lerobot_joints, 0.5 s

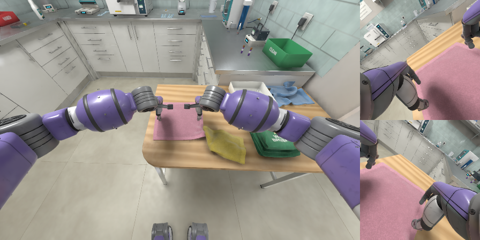R joints 83 35 -75 101 29 -74 67, 562 -92 853, 1 0 -100, 100 0 1, 28, tips 15 17 124, 15 77 125, 6 44 74, -10 40 66. L joints 86 37 -79 101 30 -71 69, 562 99 852, 2 0 -100, -100 0 -2, 30, tips 15 -16 124, 15 -77 125, 6 -44 74, -10 -40 66. Torso joints 433. Base. Head 0 52. Camera 161 0 1309, 62 0 -78, 0 -100 0
{"right_j1.pos": 83.2, "right_j2.pos": 35.0, "right_j3.pos": -74.9, "right_j4.pos": 100.8, "right_j5.pos": 29.0, "right_j6.pos": -73.9, "right_j7.pos": 67.1, "right_grip.pos": 30, "right_thumb_x.pos": 14.6, "right_thumb_y.pos": 17.0, "right_thumb_z.pos": 124.0, "right_index_x.pos": 14.7, "right_index_y.pos": 77.2, "right_index_z.pos": 125.1, "right_middle_x.pos": 6.4, "right_middle_y.pos": 43.8, "right_middle_z.pos": 74.3, "right_ring_x.pos": -10.2, "right_ring_y.pos": 40.3, "right_ring_z.pos": 66.0, "left_j1.pos": 85.9, "left_j2.pos": 36.8, "left_j3.pos": -78.8, "left_j4.pos": 101.2, "left_j5.pos": 30.4, "left_j6.pos": -71.5, "left_j7.pos": 69.1, "left_grip.pos": 31, "left_thumb_x.pos": 15.0, "left_thumb_y.pos": -16.0, "left_thumb_z.pos": 124.5, "left_index_x.pos": 15.1, "left_index_y.pos": -77.5, "left_index_z.pos": 125.4, "left_middle_x.pos": 6.2, "left_middle_y.pos": -43.5, "left_middle_z.pos": 74.5, "left_ring_x.pos": -10.0, "left_ring_y.pos": -40.1, "left_ring_z.pos": 66.1, "t1.pos": 433.4, "forward.pos": 0.0, "left.pos": 0.0, "turn_left.pos": 0.0, "pan.pos": -0.1, "tilt.pos": 51.7}

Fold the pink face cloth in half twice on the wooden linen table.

{"right_j1.pos": 81.0, "right_j2.pos": 34.1, "right_j3.pos": -75.5, "right_j4.pos": 98.2, "right_j5.pos": 26.8, "right_j6.pos": -71.3, "right_j7.pos": 67.4, "right_grip.pos": 30, "right_thumb_x.pos": 14.7, "right_thumb_y.pos": 16.8, "right_thumb_z.pos": 124.0, "right_index_x.pos": 14.7, "right_index_y.pos": 77.3, "right_index_z.pos": 125.1, "right_middle_x.pos": 6.3, "right_middle_y.pos": 43.8, "right_middle_z.pos": 74.4, "right_ring_x.pos": -10.3, "right_ring_y.pos": 39.9, "right_ring_z.pos": 66.5, "left_j1.pos": 83.7, "left_j2.pos": 35.9, "left_j3.pos": -79.3, "left_j4.pos": 98.5, "left_j5.pos": 28.1, "left_j6.pos": -68.9, "left_j7.pos": 69.4, "left_grip.pos": 31, "left_thumb_x.pos": 15.1, "left_thumb_y.pos": -16.3, "left_thumb_z.pos": 123.7, "left_index_x.pos": 15.1, "left_index_y.pos": -77.7, "left_index_z.pos": 125.3, "left_middle_x.pos": 6.2, "left_middle_y.pos": -43.6, "left_middle_z.pos": 74.6, "left_ring_x.pos": -10.0, "left_ring_y.pos": -40.1, "left_ring_z.pos": 66.4, "t1.pos": 433.4, "forward.pos": 0.0, "left.pos": 0.0, "turn_left.pos": 0.0, "pan.pos": -0.1, "tilt.pos": 51.7}
